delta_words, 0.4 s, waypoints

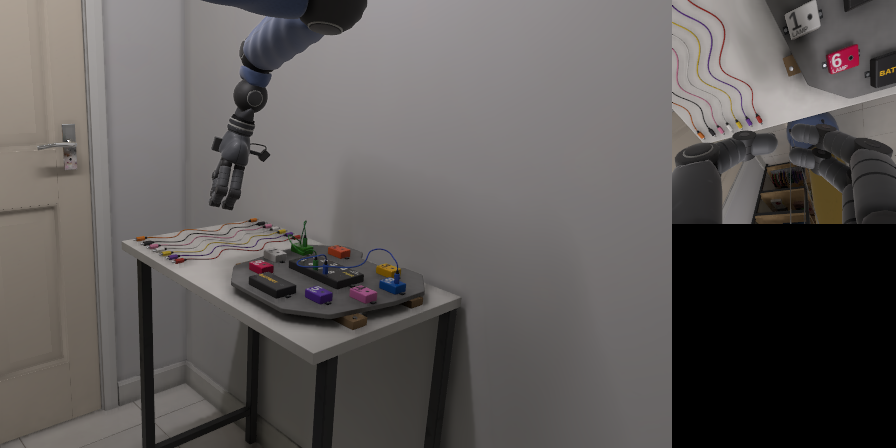R -258 345 1359, -27 96 -3, 33 6 -94, 14, tips 0 -19 159, 15 18 160, -15 17 160. Base. Camera 1335, 2 27 96, 100 -6 0

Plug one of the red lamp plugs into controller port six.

R left 85 down 63 away 41 tipnear 5 cw 2 tipleft 7 close 1t500500500i500500500m500500500 B500500500
